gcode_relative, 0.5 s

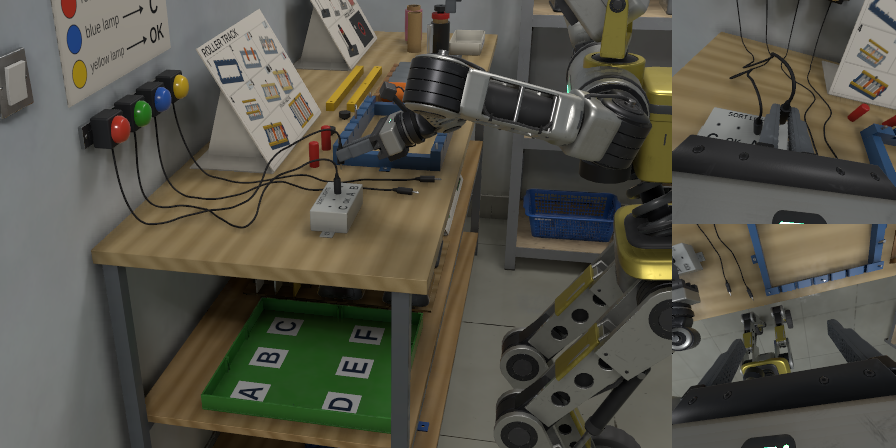R 343 -213 1196, 0 0 -100, 0 -100 0, 110. L 512 62 962, 91 -1 -42, -1 -100 0, 12. Base. Camera 179 1540 1521, 21 -88 -42, -97 -22 -2

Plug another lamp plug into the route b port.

T2 G91 G1 X-0.4 Y0.0 Z-20.2 A0.0 B0.0 C0.0 S0.3
